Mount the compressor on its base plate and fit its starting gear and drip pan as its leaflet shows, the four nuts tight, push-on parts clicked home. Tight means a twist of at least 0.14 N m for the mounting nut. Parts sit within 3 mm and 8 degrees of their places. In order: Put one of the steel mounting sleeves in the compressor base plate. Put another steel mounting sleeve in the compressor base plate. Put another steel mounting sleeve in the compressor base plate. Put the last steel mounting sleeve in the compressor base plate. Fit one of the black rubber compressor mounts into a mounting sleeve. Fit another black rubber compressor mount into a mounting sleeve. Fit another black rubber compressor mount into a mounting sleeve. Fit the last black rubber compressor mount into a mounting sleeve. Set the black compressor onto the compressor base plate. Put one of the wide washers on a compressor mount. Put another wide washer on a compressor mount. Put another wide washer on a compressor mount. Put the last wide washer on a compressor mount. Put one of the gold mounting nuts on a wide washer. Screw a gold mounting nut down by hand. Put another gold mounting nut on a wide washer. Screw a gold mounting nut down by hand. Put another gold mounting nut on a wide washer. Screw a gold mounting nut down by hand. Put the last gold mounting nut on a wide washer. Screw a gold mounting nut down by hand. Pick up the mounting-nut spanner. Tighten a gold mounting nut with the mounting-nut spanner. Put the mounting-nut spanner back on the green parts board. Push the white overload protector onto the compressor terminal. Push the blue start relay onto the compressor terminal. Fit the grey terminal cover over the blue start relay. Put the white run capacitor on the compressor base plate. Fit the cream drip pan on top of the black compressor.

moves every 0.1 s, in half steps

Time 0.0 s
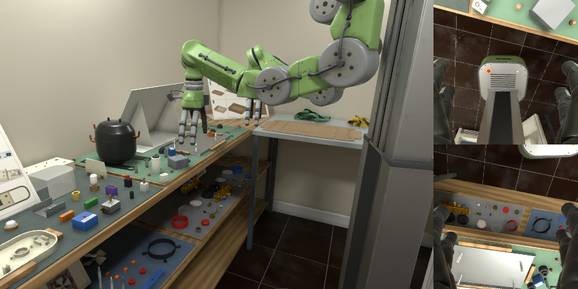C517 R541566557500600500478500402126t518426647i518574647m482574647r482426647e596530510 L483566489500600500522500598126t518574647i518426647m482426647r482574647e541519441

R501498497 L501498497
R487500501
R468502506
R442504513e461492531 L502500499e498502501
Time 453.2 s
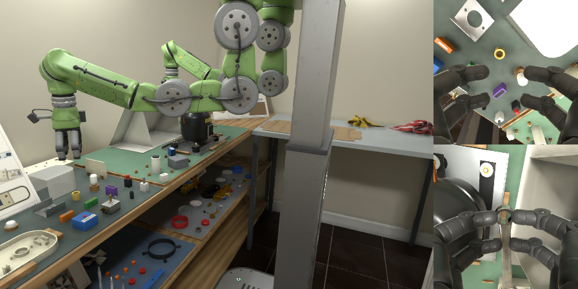C517 R451562590498600497404499527013t518485630i518514630m482511630r482488630e518527560 L398574452500600503465497594035t518526631i518475631m482474631r482525630e473530452

R556490595i502485491m502485490r502515491
R566498589502502499500i502485491m502485490r502515491
R573506584i502485491m502485490r502515491
R579514578i502485491m502485490r502515491
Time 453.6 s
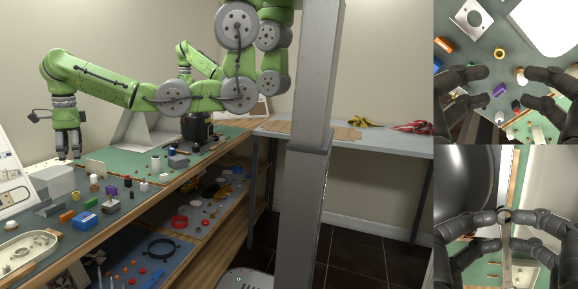C517 R464562609497600497404498528013t518485630i518514630m482511630r482488630e523526567 L398574452500600503465497594035t518526631i518475631m482474631r482525630e473530452

R584518574499500498500i502485491m502485490r502515491
R587520571499494498500i502485491m502485490r502515491
R584522570501488497500i502485491m502485490r502515491
R583524568501480497500i502485491m502485490r502515491
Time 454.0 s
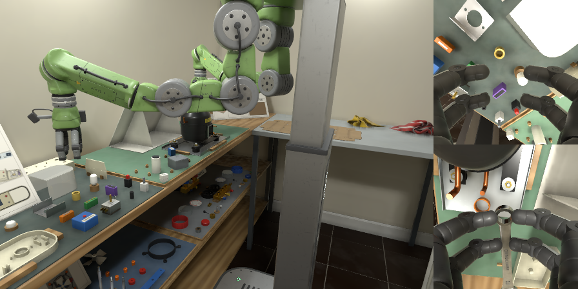C517 R482566625498600496403499524013t518485630i518514630m482511630r482488630e530528571 L398574452500600503465497594035t518526631i518475631m482474631r482525630e473530452

R583526568502472499500i502485491m502485490r502515492
R584528570500462500500i502485491m502485490r502515492
R582530570500452500500i502485491m502485490r502515492
R580532569503436501500i502485491m502485490r502515492
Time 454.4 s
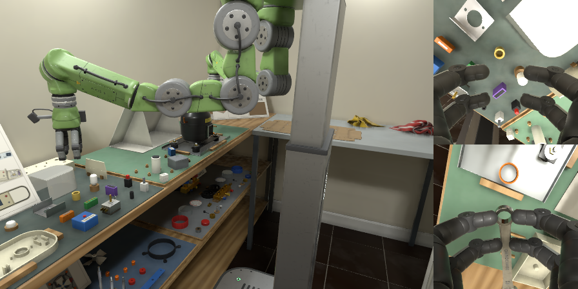C517 R499573640499600495400499497013t518485630i518514630m482511630r482488630e535528577 L398574452500600503465497594035t518526631i518475631m482474631r482525630e473530452

R576534567503422503500i502485491m502485490r502515492
R572534562502410504500i502485491m502485490r502515492
R563534557504402505500i502485491m502485490r502515492
R553532549504400505500i502485491m502485490r502515492
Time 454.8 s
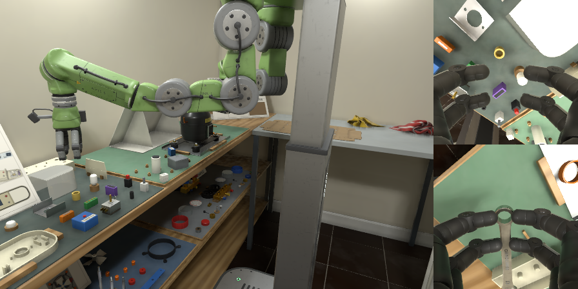C517 R514580653499600495422496438013t518485630i518514630m482511630r482488630e540528584 L398574452500600503465497594035t518526631i518475631m482474631r482525630e473530452

R542528540504398505500i502485491m502485490r502515492
R536526536504398505500i502485491m502485490r502515492
R533526534504398505500i502485491m502485490r502515492
R532526532504398505500i502485491m502485490r502515492
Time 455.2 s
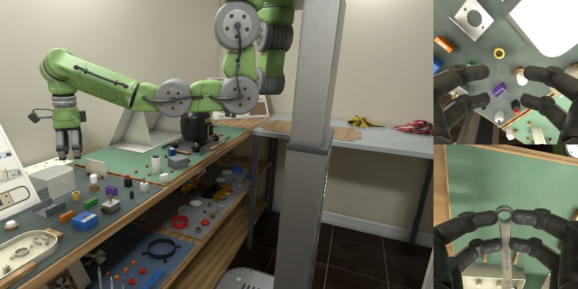C517 R523587662499600495485495401013t518485630i518514630m482511630r482488630e542526590 L398574452500600503465498594035t518526631i518475631m482474631r482525630e473530452

R532526532504398505500i502485491m502485490r502515492
R532526532504398505500i502485491m502485490r502515492e508506527
R532526532504400505500i502485491m502485490r502515492
R529530531504404505500i502485491m502485490r502515492
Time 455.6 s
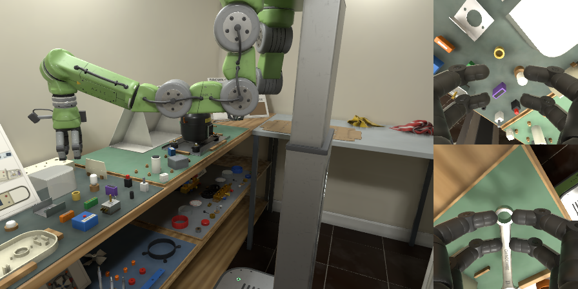C517 R529593669499600496555497417013t518485630i518514630m482511630r482488630e544526596 L398575452500600503465498594035t518526631i518475631m482474631r482525630e473530452

R526534528503416503500i502485491m502485490r502515492
R517542514503446501500i502485491m502485490r502515492
R509544505503476501500i502485491m502485490r502515492
R502534499i502485491m502485490r502515492
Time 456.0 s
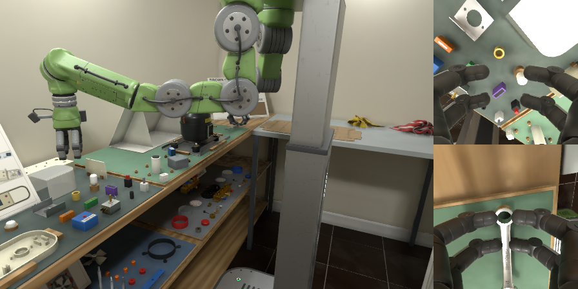C517 R533602673499600496585499447013t518485630i518514630m482511630r482488630e545527600 L398574452500600503465498594035t518526631i518475631m482474631r482525630e473530452

R499520498501498502500i502485491m502485490r502515492
R501508497i502485491m502485490r502515492
Ri502485491m502485490r502515492 L501500497
Ri502485491m502485490r502515492
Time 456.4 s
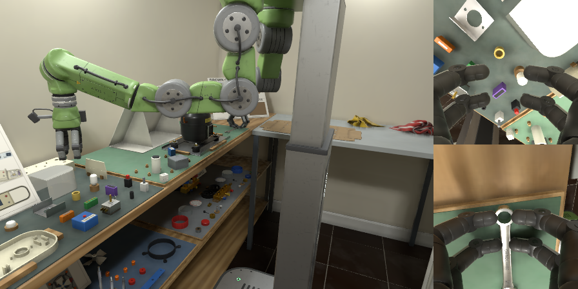C517 R533605673498600497586500448013t518484630i518514630m482511630r482488630e545528600 L398574452500600503465498594035t518526631i518475631m482474631r482525630e473530452

Ri502485491m502485490r502515492
Rt500507497i502489494m502489493r502511495
Rt500502499i501496498m501497498r501504498
Rt500499500i500501500m500501500r500499500
Rt500498500m500501500
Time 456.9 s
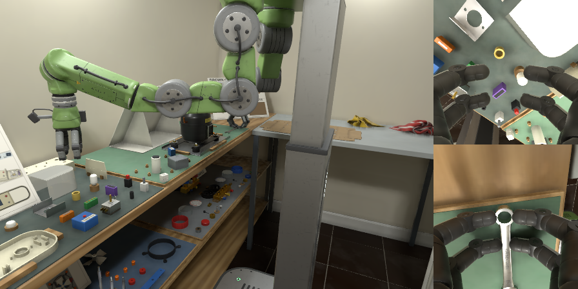C517 R533605673498600497585500448016t518483630i518515630m482512630r482488630e545528600 L398574452500600503465498594035t518526631i518475631m482474631r482525630e473530452

Rt500498500i500502500m500502500r500498500
Rt500498500i500502500m500503500r500497500
Rt500494500i500506500m500509500r500491501
Rt500493500i500506500m500509500r500491500
Rt500493500i500506500r500494500
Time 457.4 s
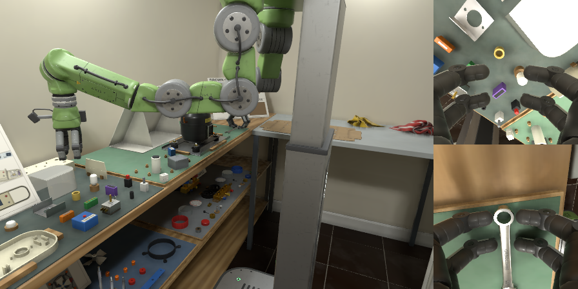C517 R533605673498600497585500448025t518478630i518519630m482519630r482481631e545528600 L398574452500600503465498594035t518526631i518475631m482474631r482525630e473530452

Rt501495501
hold
Ri500502501
Rt500500501i500500501
hold
Rt500501501
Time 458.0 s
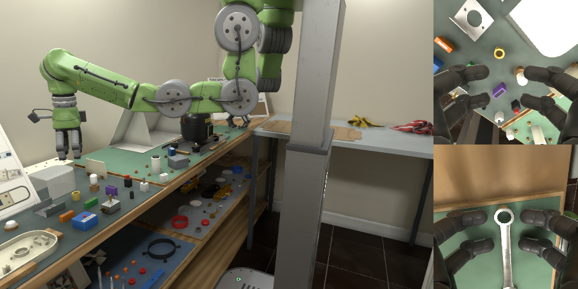C517 R533605673498600497585500448033t519474631i518523631m482522631r482478630e545528600 L398574452500600503465498594035t518526631i518475631m482474631r482525630e473530452

Rt500503499i500498499m500498499r500502499
Rt500506498i500495498m500495498r500505498
Rt500507498i500492497m500492497r500508497
hold
Rt500499502i500503502m500504502r500496502
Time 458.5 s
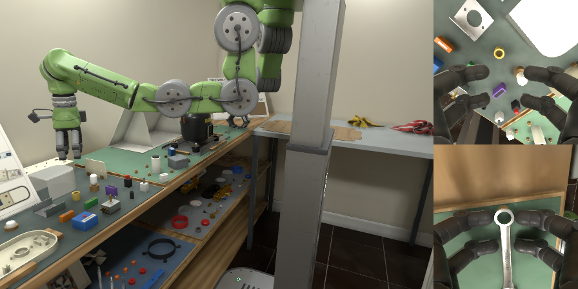C517 R533605673498600497585500448021t519480629i518517629m482516628r482484628e545528600 L398574452500600503465498594035t518526631i518475631m482474631r482525630e473530452

Rt500497502r500493503
R498496496i500506502
R498498495
Rt500498500
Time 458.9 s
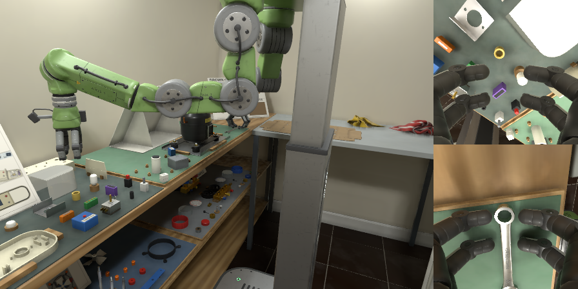C517 R533605673498600497585500448027t519478631i518521631m482521631r482478631e545528600 L398574452500600503465498594035t518526631i518475631m482474631r482525630e473530452

hold
hold
R501494497t499500500
R501472497t500501500
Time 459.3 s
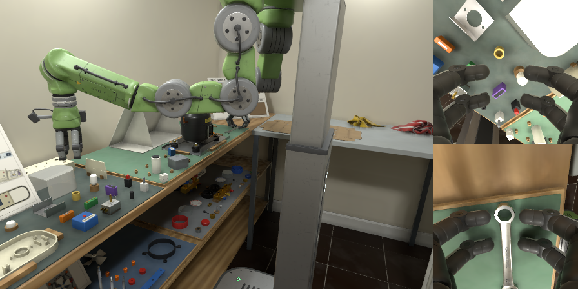C517 R533604673498600497585500448029t518477631i518522630m482522631r482478631e545528600 L398574452500600503465498594035t518526631i518475631m482474631r482525630e473530452

R502450499t500501500
R502440499
R501444497
R501464497
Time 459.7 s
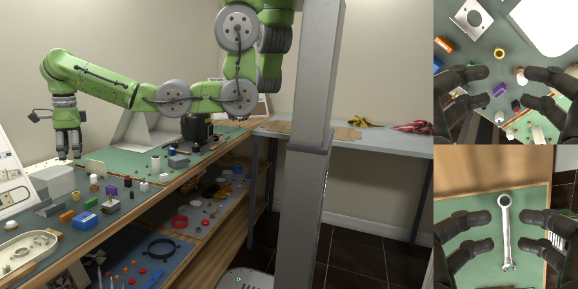C517 R533594673498600497585500448028t518478630i518522630m482522631r482478631e545524599 L398574452500600503465498594035t518526631i518475631m482474631r482525630e473530452

hold
R501498497
hold
Li500499500
Lt500505505i500494506m500495506r500506506
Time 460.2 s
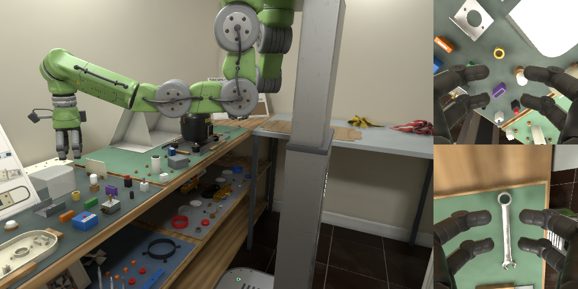C517 R533593673498600497585500448028t518478630i518522630m482522631r482478631e545523599 L398574452500600503465498594035t518526631i518475631m482474631r482525630e473530452

Lt500520514i500479514m500480514r500521514
Lt500537516i500463516m500463516r500537516
Lt500537510i500459509m500459509r500541509
Lt500526502r500528502
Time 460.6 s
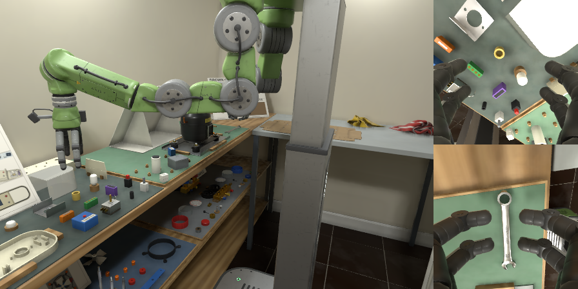C517 R533593673498600497585500448028t518478630i518522630m482522631r482478631e545523599 L398574452500600503465498594105t518560648i518439648m482440647r482561647e473530452

Lt500514499m500486499
Lr500504500
Li500499500m500499500
hold
B498495500
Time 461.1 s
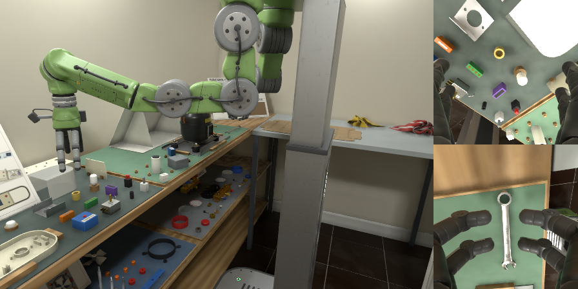C517 R533592673498600497585500448028t518478630i518522630m482522631r482478631e545523599 L398574452500600503465498594126t518574647i518426646m482426646r482574647e473530452

B494486500
B489474500
B484464499
B480456499
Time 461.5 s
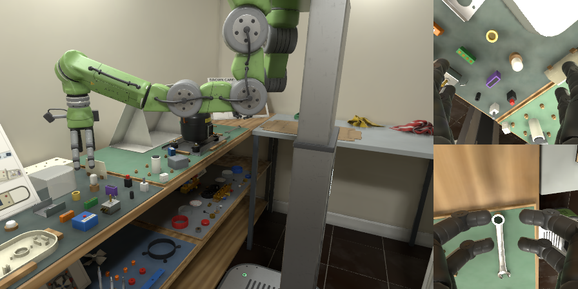C517 R542592681499600497585500448028t518478630i518522630m482522631r482478631e553523606 L407575461500600503465497594126t518574647i518426646m482426646r482574647e481530459

B478450499
B476444499
B474441499
B474440499
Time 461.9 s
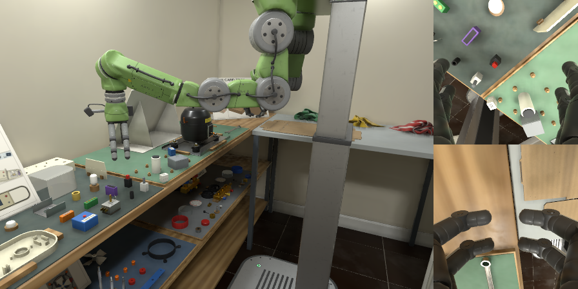C517 R560592697498600497585500448028t518478630i518522630m482522631r482478631e572523623 L424574477500600503465498594126t518574647i518426646m482426646r482574647e500530476

B474441499
B475443499
B477448499
B480455499
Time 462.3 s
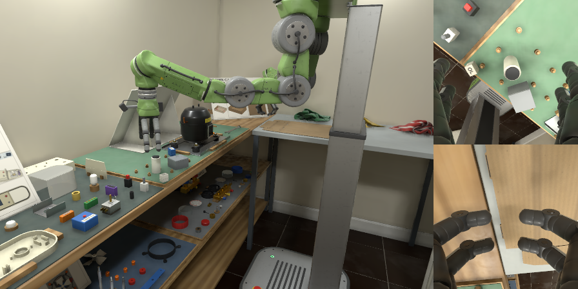C517 R583593716498600496585500447028t518478630i518522630m482522631r482478631e592523640 L446574497500600502466498594126t518574647i518426646m482426646r482574647e519530494

B483463499
B488472499
B493482500
hold
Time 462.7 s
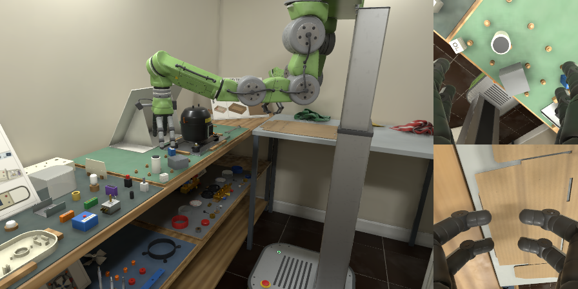C517 R591593724498600496585500447028t518478630i518522630m482522631r482478631e602523649 L455574505500600502466498594126t518574647i518426646m482426646r482574647e529530503

hold
hold
hold
hold
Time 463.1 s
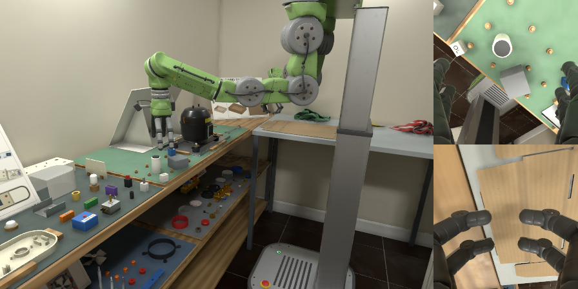C517 R590592723499600497585500447028t518478630i518522630m482522631r482478631e603523649 L454575504500600503466497594126t518574647i518426646m482426646r482574647e529530503

hold
hold
hold
hold
